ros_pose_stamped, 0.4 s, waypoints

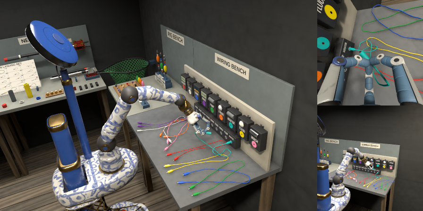R 623 -157 966, 37 -53 -77, -78 26 -56, 2, tips 0 -9 130, 8 1 134, -8 1 134. Base. Camera -45 -1334 1930, 28 83 -49, 92 -37 -10
pose: {position: {x: 0.6232, y: -0.1575, z: 0.9658}, orientation: {x: -0.501, y: 0.795, z: -0.342, w: 0.017}}
gripper: {position: 0.0016}
thumb: {thumb_x: 0.0000, thumb_y: -0.0094, thumb_z: 0.1296}
index: {index_x: 0.0085, index_y: 0.0010, index_z: 0.1336}
middle: {middle_x: -0.0084, middle_y: 0.0010, middle_z: 0.1337}
base: {forward: 0.0000, left: 0.0000, turn_left: 0.000}

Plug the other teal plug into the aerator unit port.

pose: {position: {x: 0.6789, y: -0.1798, z: 0.9758}, orientation: {x: -0.681, y: 0.580, z: -0.446, w: -0.036}}
gripper: {position: 0.0031}
thumb: {thumb_x: 0.0000, thumb_y: -0.0002, thumb_z: 0.1237}
index: {index_x: -0.0125, index_y: -0.0071, index_z: 0.1158}
middle: {middle_x: 0.0127, middle_y: -0.0071, middle_z: 0.1159}
